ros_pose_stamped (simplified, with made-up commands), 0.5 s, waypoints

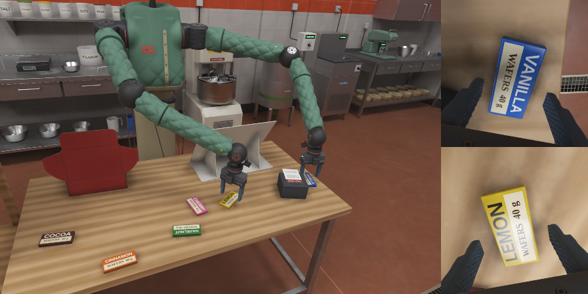R 849 237 40, 5 -7 -100, 77 63 0, 79. L 790 685 40, 8 -2 -100, 19 98 0, 73. Base. Camera 1794 -158 841, -83 29 -48, 30 95 6
right_pose: {position: {x: 0.8492, y: 0.2370, z: 0.0401}, orientation: {x: 0.427, y: 0.903, z: -0.019, w: 0.037}}
right_gripper: {position: 0.0794}
left_pose: {position: {x: 0.7897, y: 0.6848, z: 0.0398}, orientation: {x: 0.093, y: 0.995, z: -0.004, w: 0.043}}
left_gripper: {position: 0.0734}
base: {forward: 0.0000, left: 0.0000, turn_left: 0.000}

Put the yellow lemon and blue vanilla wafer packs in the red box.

right_pose: {position: {x: 0.8486, y: 0.2360, z: 0.0148}, orientation: {x: 0.427, y: 0.903, z: -0.019, w: 0.039}}
left_pose: {position: {x: 0.7888, y: 0.6845, z: 0.0160}, orientation: {x: 0.093, y: 0.995, z: -0.004, w: 0.044}}
